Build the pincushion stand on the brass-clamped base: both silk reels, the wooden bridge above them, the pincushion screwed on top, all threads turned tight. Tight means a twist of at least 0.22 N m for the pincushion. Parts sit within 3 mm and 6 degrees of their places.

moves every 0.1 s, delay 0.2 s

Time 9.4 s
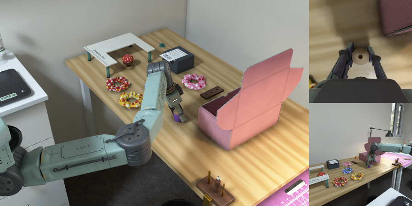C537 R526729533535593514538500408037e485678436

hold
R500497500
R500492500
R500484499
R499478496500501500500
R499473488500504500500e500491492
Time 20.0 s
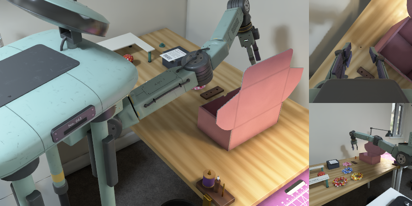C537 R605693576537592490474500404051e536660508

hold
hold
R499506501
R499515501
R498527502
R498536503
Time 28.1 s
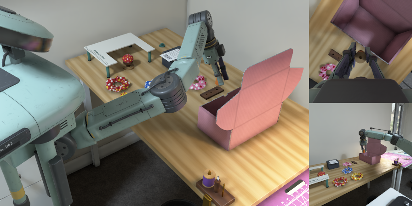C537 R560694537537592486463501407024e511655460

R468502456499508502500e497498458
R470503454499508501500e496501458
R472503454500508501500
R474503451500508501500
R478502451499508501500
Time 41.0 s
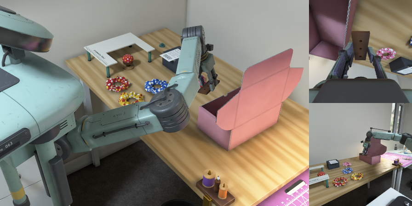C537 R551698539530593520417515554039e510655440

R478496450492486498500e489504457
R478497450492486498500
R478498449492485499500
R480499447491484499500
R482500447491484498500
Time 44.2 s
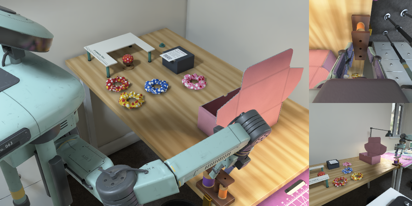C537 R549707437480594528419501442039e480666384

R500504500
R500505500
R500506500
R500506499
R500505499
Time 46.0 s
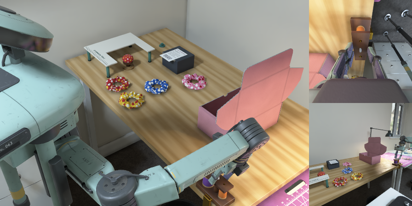C537 R549713437480594528419501442041e480670383

hold
hold
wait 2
R500496500
R500491500
R499484501500500499500
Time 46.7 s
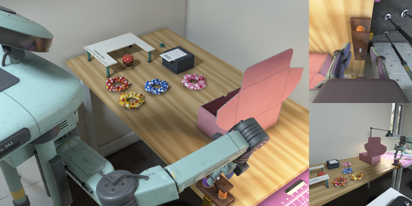C537 R549713437480594528419500442054e480669383

R497479502499501498504
R494479505497502496500
R491482510495503493508
R488489515493504489500e481480494
R484495518492504486508e477479493
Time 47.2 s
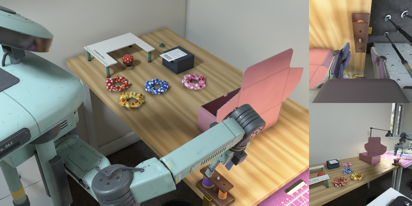C537 R547703439487596525417504444061e476663383

R482499521491504485500
R481500522491504484509e483488495
R480499525492504484500e488495495
R480499527494504485507e497501498
R479499531496504489500e504500502
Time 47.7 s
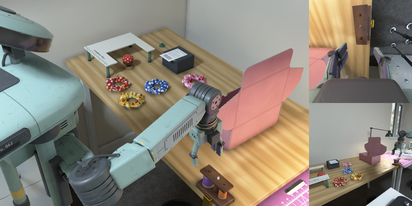C537 R537701451517598508416519449075e467655380

R475500537499505492500e515505507
R474500541502506496500e519502510
R473500544505506499500e519494515
R472500547506506502500e527498520
R473500549507506503500e533505523
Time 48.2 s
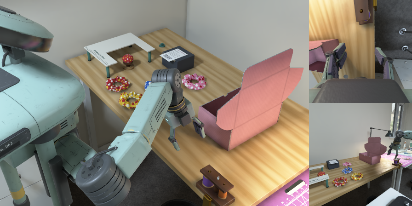C537 R525701471530595505415530457079e473654385

R475500550507506503500e532499527
R476500549507506503500e532500531
R477500550507506503500e535504535
R479501550507506504500e532502538
R480500551507506504500e533506543
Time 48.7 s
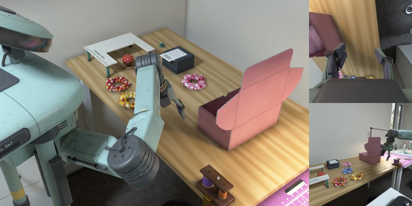C537 R511701498527595513409530471079e491655400

R480500552507506504500e530505546
R481500552506506504500e523497547
R482500552506506504500e521501550
R482500551506506504500e520508551
R483500551505506504500e515504550
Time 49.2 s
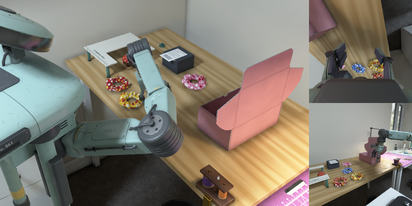C537 R501701526522595521404525485079e506655426

R483499552505505504500
R484500553505505503500
R484500553505506503500e502497550
R485499552505505504500e504512552
R485499552505505504500e502516551
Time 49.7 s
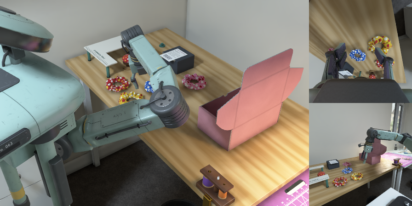C537 R491701557518595527402519499079e511654454

R485501553504505504500
R485501552504505503500
R485499553504505503500
R485499551504505503500
R484500553504505503500
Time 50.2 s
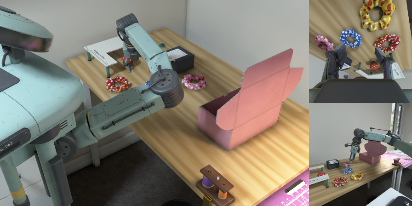C537 R484701583514594531401512508079e508658481

R484502552504505503500
R484503552503505504500
R484506550503504504500
R483510550502504504500
R483514548501505503500
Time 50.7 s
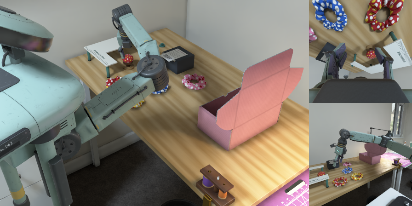C537 R475703611510594534402504518079e497661506

R484516545501505502500
R488516538501504501500
R493516528500503500500
R497513517
R500509508
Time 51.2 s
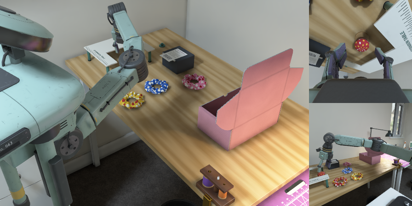C537 R467711633509594532403500525079e479667526

R502505503
hold
hold
hold
hold
hold
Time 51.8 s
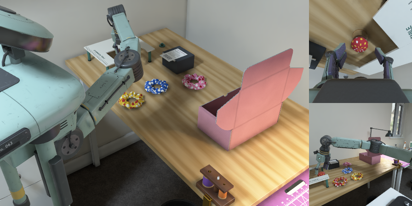C537 R467714635509594533403500526079e478669527

R501499501
hold
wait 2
R500504500
R501509501
R502517503
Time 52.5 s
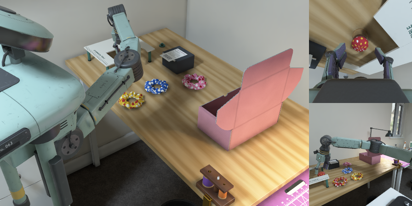C537 R467714635509594533403500526079e478669527

R503522505500500500492
R502521506
R502517506500500500487
R501511504
R500507502
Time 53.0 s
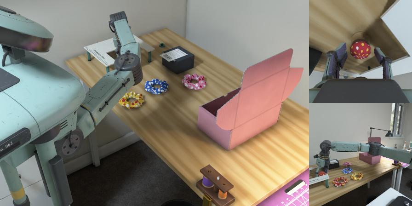C537 R468724638509594533403500526069e477674529

hold
hold
R500500500500500500480
hold
hold
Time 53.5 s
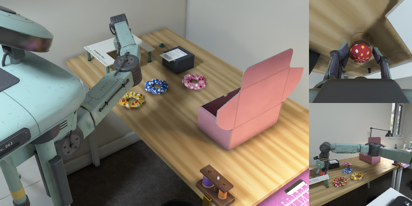C537 R468726638509594533403500526060e477675529

hold
hold
hold
R500500500500500500493
hold
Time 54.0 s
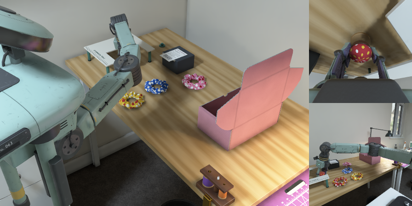C537 R468726638509594533403500526053e477675529

R500500500500500500504
hold
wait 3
R500496500
R500492500
R500484500
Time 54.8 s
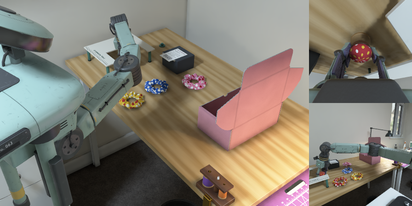C537 R468726638509594533403500526053e477675529

R500478499
R501473494501501500500
R503471487501503500500
R507474475501505501500
R509476466501507502500
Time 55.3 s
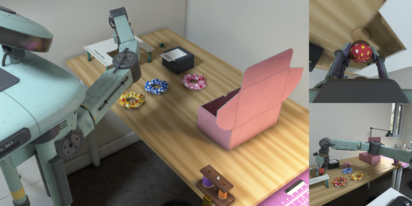C537 R469715637510594534404500527053e478668527

R510480458501508502500
R511483453501509503500e534489462
R512486450501510504500
R514489448500510504500
R514493448499510503500
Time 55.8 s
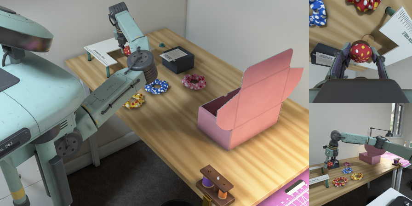C537 R473703616512593535409496540053e496661507

R515496447498511503500
R515498447498511503500
R516499448498511503500
R516499448499511502500
R517498448499512502500
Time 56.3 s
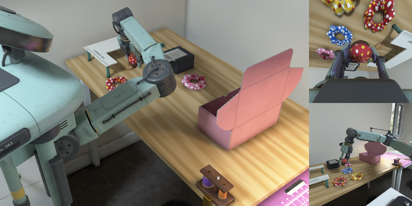C537 R482700585514594532420491559053e507657483

R518499449498511502500
R519499448498512502500e507500453
R519498448499512502500e505503452
R519498449499511501500
R520499449498512501500
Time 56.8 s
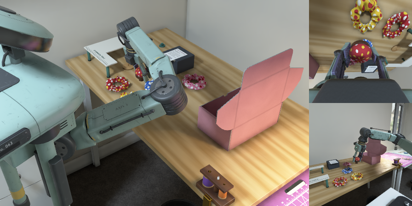C537 R490699560517594529433490573053e512656456

R520499450498512501500
R521498450498512501500
R521498450499512501500
R522499449499512501500
R523499449498512500500
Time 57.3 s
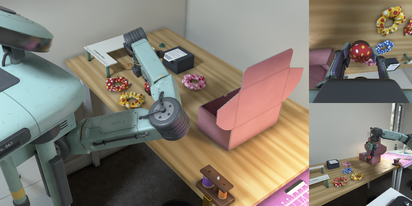C537 R500698533522595523450491586053e509657430

R523498450498512500500
R523498451498512500500e482508459
R523498451498512500500e481510462
R524498451498512499500
R525498451499512499500
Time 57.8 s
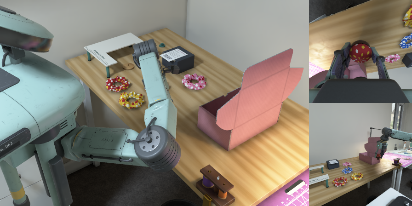C537 R513697503526595515472493596053e499662406

R525498452499512499500
R526499452498512499500
R527499452498512499500e472497473
R527498452499512499500e469489477
R527498452499512499500e472493480
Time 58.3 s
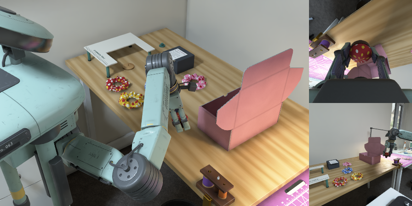C537 R527697477530595507494495600053e485665389

R527498453498512499500
R528499453498512499500
R527500455497512499500
R527501456497512498500
R524505462497511499500
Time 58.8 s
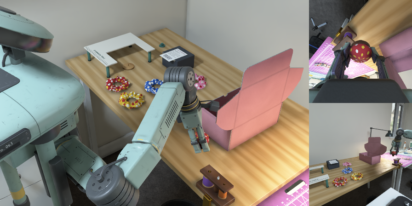C537 R540696454531595499514497599053e474664381

R519509470498508499500
R512513482498505499500
R506515491499503499500
R503514497
R501509499
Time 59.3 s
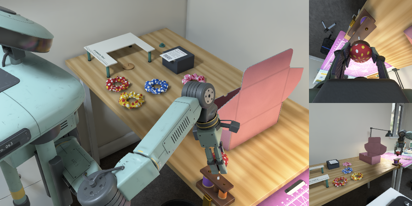C537 R550700437532594490529500596053e471666379

R500504500
hold
hold
hold
R500500500
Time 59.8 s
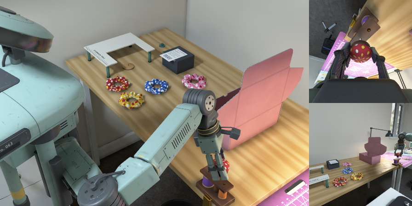C537 R550704437532594490530500596053e471667378

R500501500
R500503500
R500504500
R500504500
R500504500
R500505500
R500505500
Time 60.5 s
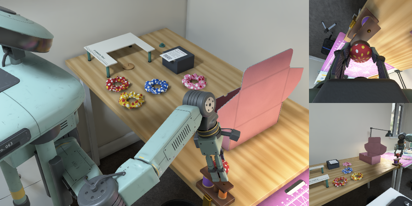C537 R550706437532594490530500596053e471668378

R500504500
hold
hold
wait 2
R500500500500500500515
hold
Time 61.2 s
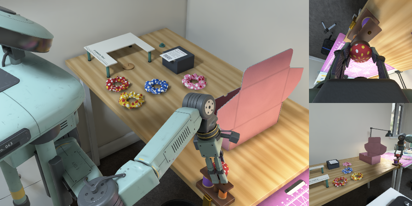C537 R550707437532594490530500596053e471669378

hold
hold
hold
hold
R500500500500500502500
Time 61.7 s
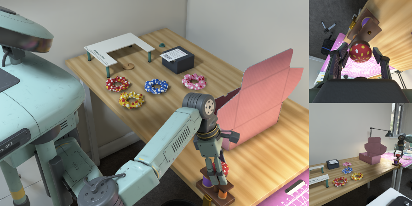C537 R550707437532594490530500596068e471669378

R500500500501500504500
R500500500503500508500
R499501500504500512500
R498501501504500515500
R498500501504500516500e512489511
R499499501504500514500e509486510
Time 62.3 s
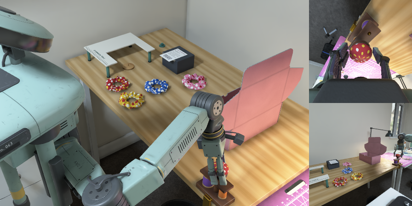C537 R550708437518598494530500596068e475669381

R499499500503500509500
R500500500502500505500
hold
hold
hold
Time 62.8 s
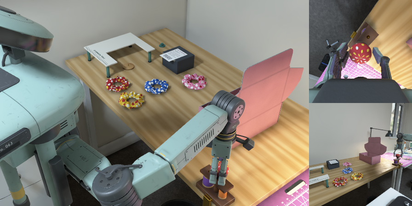C537 R549707437500600500530500596068e479665384

R500500500500477500500e497491501
R500500500500455500500
R500500500500446500500
R500501500500445500500e499497500
R500500500500446500500
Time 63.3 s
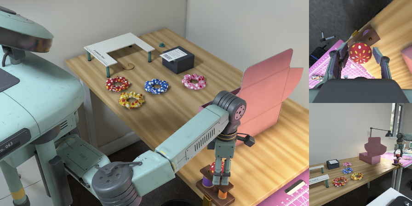C537 R549707437500600500487500599068e479665384

R499499500500446500500e501502500
R500501500500445500500e500500500
R500500500500444500500e498495500
R500499500500446500500
R500500500500445500500e500500500
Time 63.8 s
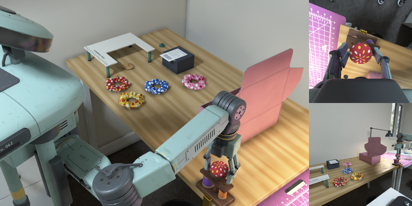C537 R549708437500600500409500541068e478664384

R500501500500446500500e498496500
R500499500500446500500
R500500500500446500500e502505500
R500501500500445500500e499498500
R500500500500444500500
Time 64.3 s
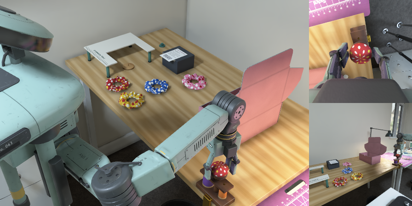C537 R549707437500600500417500444068e478665384

R500499500500445500500
R500500500500446500500e499497500
R500500500500448500500e498492501
R500500500500469500500
R500501500500489500500
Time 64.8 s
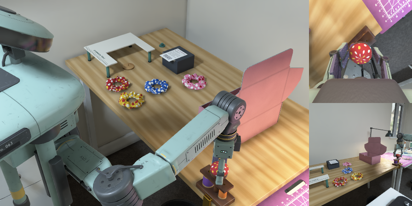C537 R549707437500600500504500400068e478664384

hold
R500499500500500500479
hold
hold
hold
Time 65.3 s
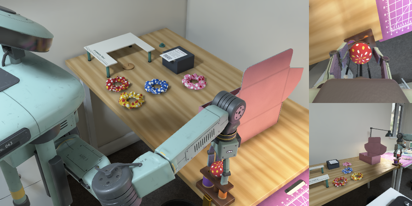C537 R549707437500600500523500403064e478664384

hold
hold
hold
hold
R500501500500504500500
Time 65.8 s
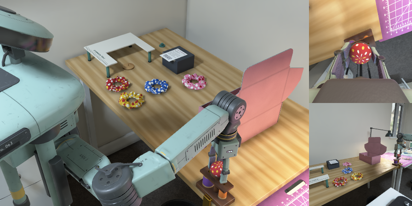C537 R549707437500600500523500403053e478664384

R500501500500523500500
R500501500500544500500
R500501500500554500500
R500501500500556500500
R500501500500556500500e495484503
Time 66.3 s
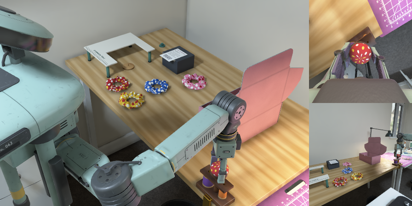C537 R549707437500600500480500402053e477661384

R500501501500556500500
R500501501500557500500e498492502
R500501501500556500500e500498501
R500501501500556500500e500499501
R500501501500556500500e501504499
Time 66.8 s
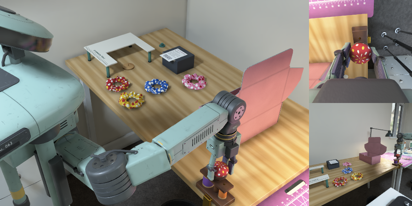C537 R549707437500600500405500468053e475655385

R500501501500556500500
R501501501500555500500e501499501
R501501501500556500500e501502500
R501501500500555500500e501500501
R501501500500554500500e502503500
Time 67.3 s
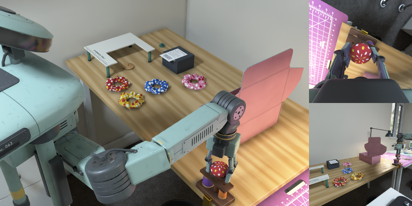C537 R549707437500600500425500566053e475655386

R501501500500555500500
R501501500500556500500e501501500
R501501500500556500500e501502500
R501501500500555500500e500499500
R501501500500555500500e501503499
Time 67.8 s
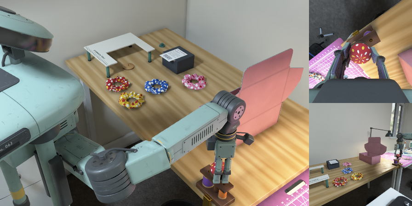C537 R549707437500600500519500598053e475655386

R501501500500557500500
R501501500500556500500e501504499
R500501500500556500500e500503499
R500501500500556500500e499498500
R500501500500556500500e500502499
